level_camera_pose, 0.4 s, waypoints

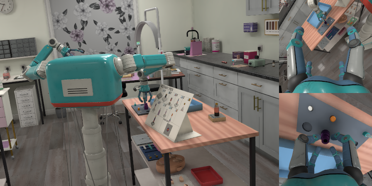R -6 579 2262, 0 100 1, 18 -1 98, 40, tips 0 -27 123, 26 0 123, 0 27 123, -27 0 123. L -502 225 2321, 76 64 -8, 1 -14 -99, 126, tips 0 73 123, 73 0 123, 0 -73 123, -73 0 123. Base. Camera 658, -2 22 97, 100 9 0
R499645816500600501518499598040t500500500i500500500m500500500r500500500 L375556830576564492501486401126t500500500i500500500m500500500r500500500 B500500500

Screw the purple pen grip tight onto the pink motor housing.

R499648815499600501518499598040r499500500
